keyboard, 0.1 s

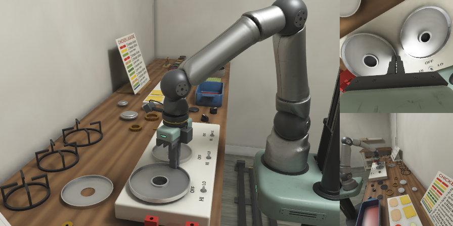R 17 433 695, 0 100 0, 52 0 86, 2. Base. Camera 518, 0 38 93, 100 -1 0

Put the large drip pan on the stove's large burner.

> f2 x2
